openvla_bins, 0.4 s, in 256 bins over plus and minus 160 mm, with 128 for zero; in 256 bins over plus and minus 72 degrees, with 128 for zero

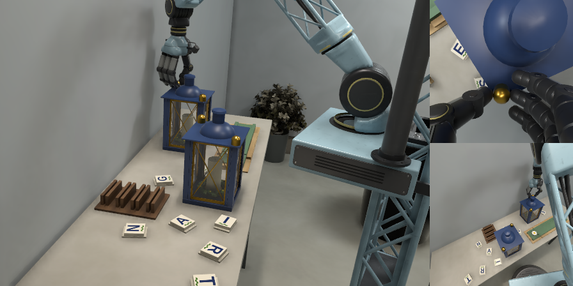R -148 -242 1651, -7 92 38, -68 24 -70, 24, tips 0 -25 176, 30 23 178, 0 23 179, -30 23 178. Camera 651, 7 -92 -38

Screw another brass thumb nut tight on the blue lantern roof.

128 128 129 128 134 130 9 128 140 123 128 122 126 128 122 126 128 122 126
